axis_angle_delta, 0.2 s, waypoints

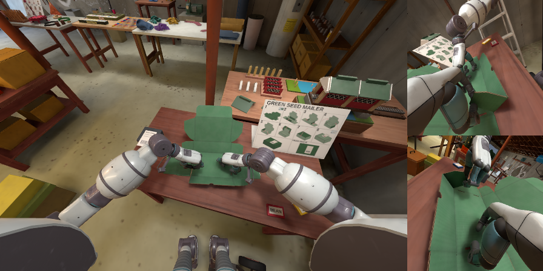R 428 -135 2, 1 2 -100, 59 81 2, 15, tips 24 33 133, 26 83 135, 9 55 93. L 415 50 45, -1 -8 -100, -11 99 -8, 0, tips 21 -40 134, 29 -59 134, 9 -56 79. Base. Head 0 54. Camera 119 1 744, 59 0 -81, 0 -100 0

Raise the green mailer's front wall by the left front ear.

right position: 0.0 -0.2 -1.8; rotation: -0.77 0.53 -0.35 1.1; gripper: 2.5; thumb: 0.3 -0.2 0.3; index: -0.4 1.5 0.7; middle: 0.0 0.0 0.0
left position: -0.3 -0.4 0.7; rotation: -0.77 0.11 0.63 5.2; thumb: 0.1 -0.1 -0.1; index: 0.0 0.0 0.0; middle: 0.0 0.0 0.0
base: 0.0 0.0 0.0
